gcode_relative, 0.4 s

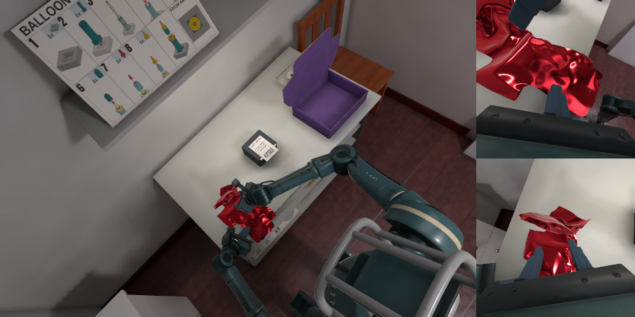R 585 0 94, 55 23 -80, 38 -92 0, 50. L 497 65 16, 22 -72 -66, -96 -29 -1, 0. Base. Camera 162 118 1247, 43 -19 -88, -71 -67 -20

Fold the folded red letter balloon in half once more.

T1 G91 G1 X42.2 Y5.1 Z-8.3 A-0.3 B0.3 C-4.2 S49.7
